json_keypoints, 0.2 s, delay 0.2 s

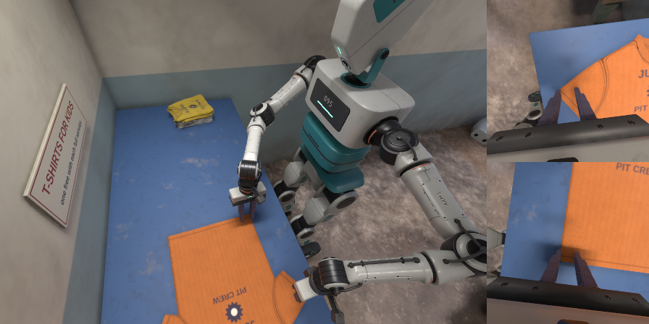R 468 154 26, -1 17 -99, 100 1 -1, 32. L 378 472 23, 0 -1 -100, 100 1 0, 34. Base. Camera 678 531 858, -26 -60 -76, -94 32 8
{"right": {"points": [468.9, 133.9, 143.9, 441.9, 153.9, 25.8, 493.9, 154.6, 25.5]}, "left": {"points": [378.5, 472.9, 143.4, 405.2, 472.5, 23.3, 351.0, 471.8, 23.4]}, "base": [0.0, 0.0, 0.000]}

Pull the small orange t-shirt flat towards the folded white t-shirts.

{"right": {"points": [467.9, 133.6, 138.7, 440.2, 154.2, 20.5, 495.3, 155.0, 20.6]}, "left": {"points": [377.9, 472.9, 138.2, 404.9, 472.7, 18.2, 350.6, 471.9, 18.2]}}
